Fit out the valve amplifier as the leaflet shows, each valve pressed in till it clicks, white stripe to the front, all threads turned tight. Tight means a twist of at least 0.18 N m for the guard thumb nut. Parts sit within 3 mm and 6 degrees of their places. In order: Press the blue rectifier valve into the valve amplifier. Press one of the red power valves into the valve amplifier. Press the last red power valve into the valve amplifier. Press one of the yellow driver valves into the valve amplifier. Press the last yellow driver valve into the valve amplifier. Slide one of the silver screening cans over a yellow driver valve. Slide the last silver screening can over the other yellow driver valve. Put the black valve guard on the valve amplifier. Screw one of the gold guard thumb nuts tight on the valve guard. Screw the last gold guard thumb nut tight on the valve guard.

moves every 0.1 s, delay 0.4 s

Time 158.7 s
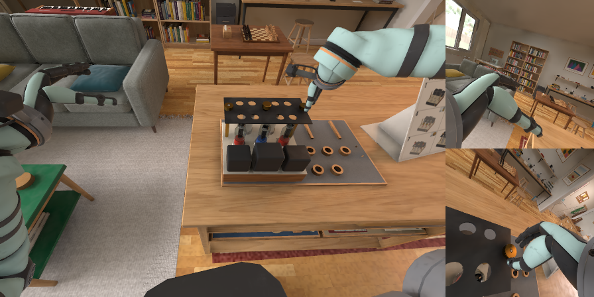C551 R565581357500600500552500585034t510516604i518563605m503563605e609519291 L444551326562530572568524431081t513510603i518411604m503411605e402607254

R509499511t503509499
R517499507t500510499
R524499500t497510499
R521499486t493508499
R513499475t491503500
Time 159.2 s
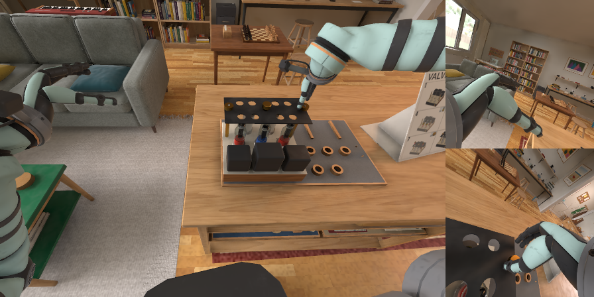C551 R563581362500600500552500586041t515509605i518563605m503563605e606520294 L444551326562530572568525431081t513510603i518411604m503411605e402607254

R498498476t492498500e505497492
R484498485t497495501e494494503
R481499497t500495501
R485499506
R490498508t501497500
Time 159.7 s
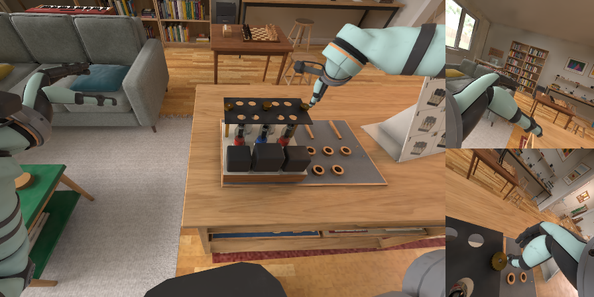C551 R571582359500600500552500585029t515522603i518563605m503563605e612521288 L444551325562530572568525431081t513510603i518411604m503411605e401607253

R493498508
R496498509t503502500
R499498510t504504500
R504499511t504507500
R509499511t503509500
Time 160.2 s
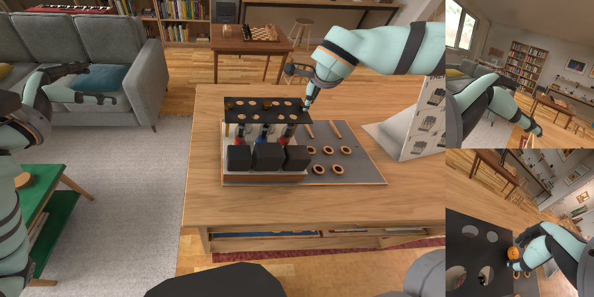C551 R564581357500600500552500585036t510514604i518563605m503563605e608518291 L444551325562530572568524431081t513510603i518411604m503411605e402607254

R517499507t501511499
R524499501t497511499
R522499487t494510499
R514499475t491505500
R499499475t490499500
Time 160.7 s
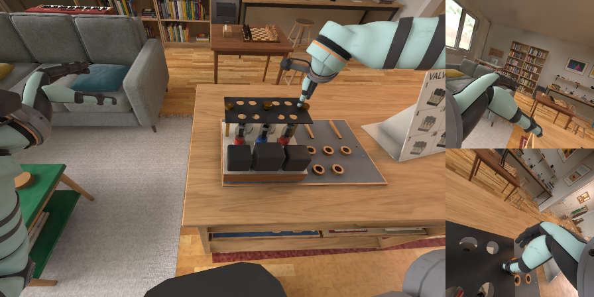C551 R564581363500600500552500586041t517509605i518563605m503563605e606519294 L444551326562530572568524431081t513510603i518411604m503411605e402607254

R486498483t494496501
R486498493t497495501
Rt500495501
Rt501496500
hold
